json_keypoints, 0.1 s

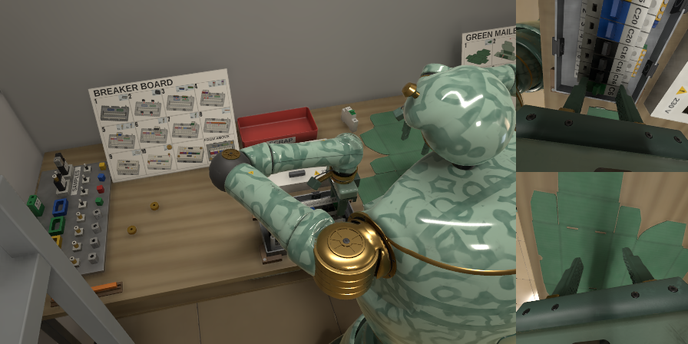R 362 -251 953, -1 0 -100, 100 6 -1, 64. L 344 24 872, 0 0 -100, 95 -31 0, 44. Base. Camera -158 508 1761, 60 -30 -74, -49 -87 -5
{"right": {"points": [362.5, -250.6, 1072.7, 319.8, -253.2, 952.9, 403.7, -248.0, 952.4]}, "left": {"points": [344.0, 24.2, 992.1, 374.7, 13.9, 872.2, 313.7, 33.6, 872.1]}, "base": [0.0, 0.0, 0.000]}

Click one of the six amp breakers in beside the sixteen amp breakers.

{"right": {"points": [362.5, -250.5, 1072.7, 319.8, -253.1, 952.9, 403.7, -247.9, 952.4]}, "left": {"points": [344.3, 24.1, 983.7, 369.8, 15.5, 863.8, 319.3, 31.8, 863.6]}, "base": [0.0, 0.1, 0.000]}
